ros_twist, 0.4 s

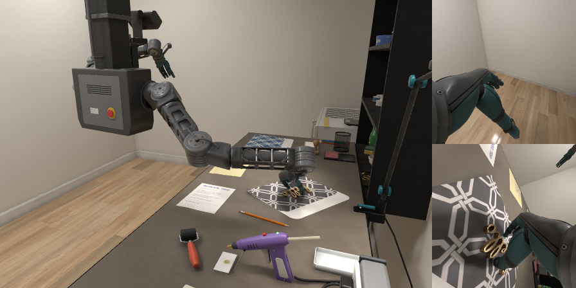R 132 -783 15, 51 -23 -83, 41 91 0, 36, tips 15 12 124, 15 82 125, 7 43 74, -10 40 66. L 558 130 387, 42 -32 -85, -61 -80 0, 96, tips 15 12 123, 21 -106 124, 4 -106 125, -13 -107 122. Base. Camera -948 -1053 514, 83 48 -29, 50 -87 0

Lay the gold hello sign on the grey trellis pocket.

right_twist: {linear: {x: -0.017, y: 0.007, z: 0.087}, angular: {x: 0.00, y: 0.00, z: 0.00}}
right_gripper: {position: 0.036}
right_thumb: {thumb_x: 0.000, thumb_y: 0.000, thumb_z: 0.000}
right_index: {index_x: 0.000, index_y: 0.000, index_z: 0.000}
right_middle: {middle_x: 0.000, middle_y: 0.000, middle_z: 0.000}
right_ring: {ring_x: 0.000, ring_y: 0.000, ring_z: 0.000}
left_twist: {linear: {x: 0.000, y: 0.000, z: 0.000}, angular: {x: 0.00, y: 0.00, z: 0.00}}
left_gripper: {position: 0.096}
left_thumb: {thumb_x: 0.000, thumb_y: 0.000, thumb_z: 0.000}
left_index: {index_x: 0.000, index_y: 0.000, index_z: 0.000}
left_middle: {middle_x: 0.000, middle_y: 0.000, middle_z: 0.000}
left_ring: {ring_x: 0.000, ring_y: 0.000, ring_z: 0.000}
cmd_vel: {linear: {x: 0.000, y: 0.000}, angular: {z: 0.000}}
